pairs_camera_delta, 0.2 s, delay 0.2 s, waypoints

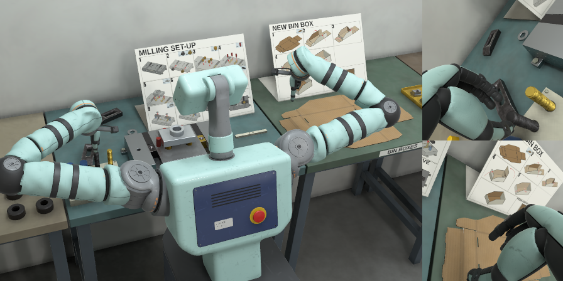R 278 -158 1787, -4 80 60, 26 -57 78, 29, tips 13 11 104, 13 68 105, 5 36 62. L -359 17 1648, -4 80 60, 19 59 -78, 26, tips 13 -19 104, 20 -58 105, 5 -58 105. Base. Camera 1135, 4 -80 -60

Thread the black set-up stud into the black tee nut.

R: position x=+0 y=+1 z=+1 rotation rx=+0.1 ry=+0.0 rz=+0.0 grip=+1 thumb thumb_x=+0 thumb_y=+0 thumb_z=+0 index index_x=+0 index_y=+0 index_z=+0 middle middle_x=+0 middle_y=+0 middle_z=+0 | L: position x=-1 y=+23 z=+18 rotation rx=+0.5 ry=+0.2 rz=+0.1 grip=+1 thumb thumb_x=+0 thumb_y=-1 thumb_z=+0 index index_x=+0 index_y=+0 index_z=+0 middle middle_x=+0 middle_y=+0 middle_z=+0 | base forward=+0 left=+0 turn_left=+0.0
